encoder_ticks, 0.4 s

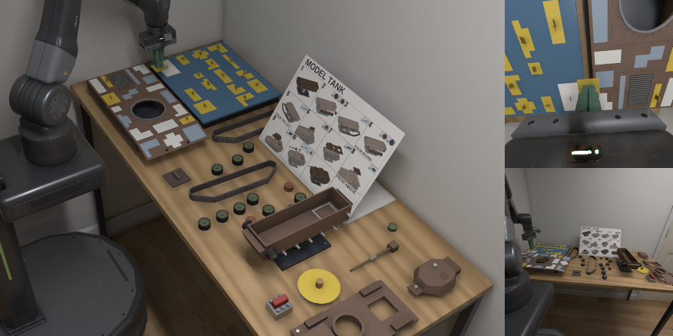R joints -30 39 92 0 48 120, 501 176 908, 0 0 -100, -100 1 0, 1. Torso joints 462. Base. Camera -302 -1422 2102, 44 58 -68, 82 -56 5
1711,2492,3100,2047,2597,3417,1,462,0,0,2048

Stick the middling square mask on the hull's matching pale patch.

1688,2475,3173,2049,2543,3439,0,462,0,0,2048
